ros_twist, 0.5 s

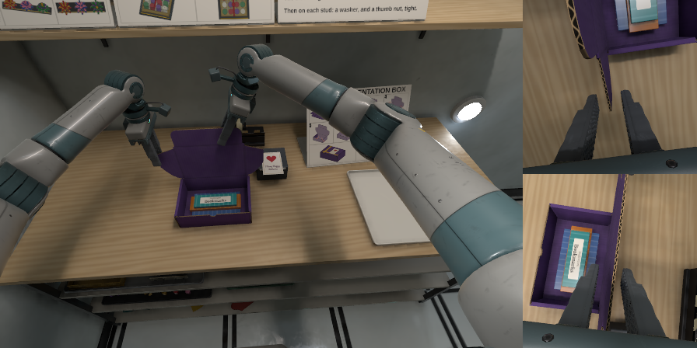R 734 74 1062, 1 42 -91, 100 0 0, 30. L 734 296 984, 0 0 -100, -100 0 0, 30. Base. Camera 136 -4 1576, 65 -5 -76, -7 -100 0

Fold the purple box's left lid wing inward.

right_twist: {linear: {x: 0.001, y: 0.001, z: -0.001}, angular: {x: 0.02, y: 0.00, z: 0.00}}
right_gripper: {position: 0.000}
left_twist: {linear: {x: 0.000, y: 0.000, z: 0.000}, angular: {x: 0.00, y: 0.00, z: 0.00}}
left_gripper: {position: 0.000}
cmd_vel: {linear: {x: 0.000, y: 0.000}, angular: {z: 0.000}}
